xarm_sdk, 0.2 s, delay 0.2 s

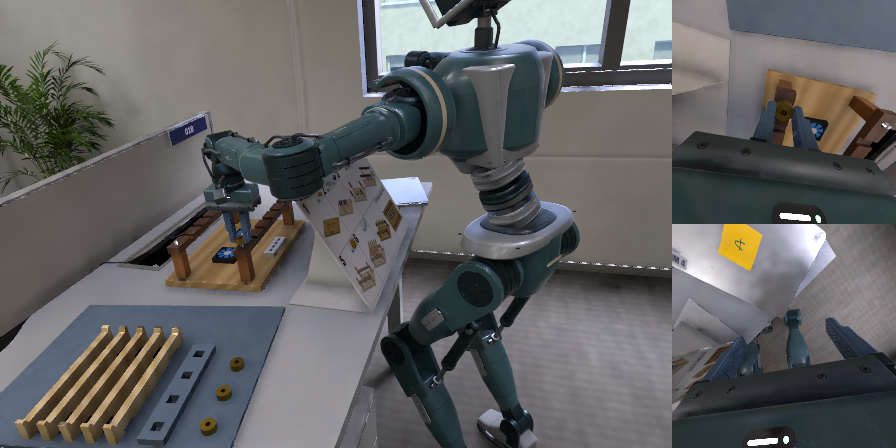R 327 -133 209, 0 0 -100, 0 -100 0, 110. L 301 505 135, 1 -1 -100, 82 58 0, 23. Base. Camera -602 930 605, 71 -55 -43, -64 -76 -9
right.set_servo_cartesian([326.6, -132.7, 209.0, 180.0, 0.0, 0.0])
right.set_gripper_position(850)
left.set_servo_cartesian([301.4, 505.4, 135.0, 179.8, 0.5, 125.3])
left.set_gripper_position(180)
base.move(0.0, 0.0, 0.0)

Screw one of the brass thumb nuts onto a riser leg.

right.set_servo_cartesian([326.5, -132.7, 209.0, 180.0, 0.0, 0.0])
left.set_servo_cartesian([301.2, 505.4, 129.2, 179.8, 0.5, 107.4])
left.set_gripper_position(117)
base.move(-0.2, 0.0, 0.0)
